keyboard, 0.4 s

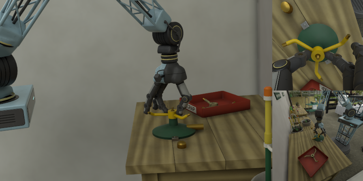R 104 378 1328, 0 100 1, -81 0 59, 33, tips 0 -29 175, 30 95 177, 0 28 178, -30 95 176. Camera 466, -2 22 98, 100 8 0

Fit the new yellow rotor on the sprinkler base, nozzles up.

> r33 s2 z16 thumb 0 -9 1 index 0 17 -10 middle 0 8 0 ring 0 16 -9
